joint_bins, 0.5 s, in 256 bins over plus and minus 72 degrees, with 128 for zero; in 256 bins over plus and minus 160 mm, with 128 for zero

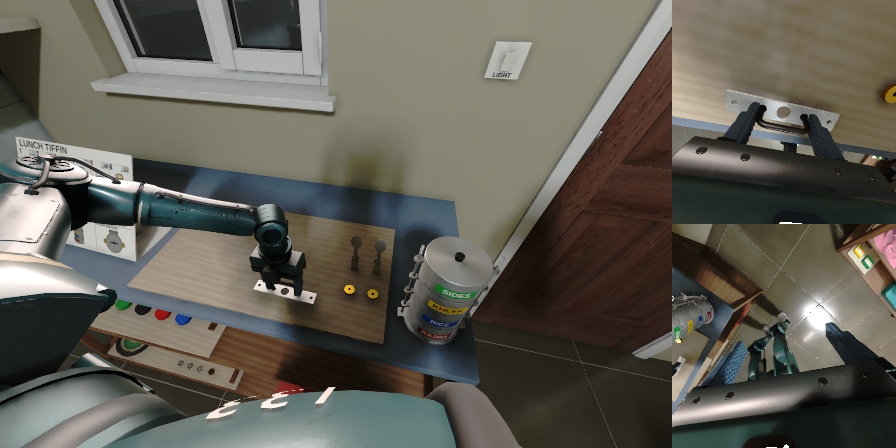R joints 165 93 -134 127 -72 115 -111, 281 -380 380, 0 1 -100, -48 -88 -1, 110. L joints 75 60 -107 105 73 -64 59, 400 294 57, 0 0 -100, 14 -99 0, 66. Torso joints 481. Base. Head 23 43. Camera 106 32 614, 67 29 -68, 39 -92 0

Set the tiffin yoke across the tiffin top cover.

128 128 128 128 128 128 128 255 147 123 136 140 143 106 138 131 128 128 128 128 128 128
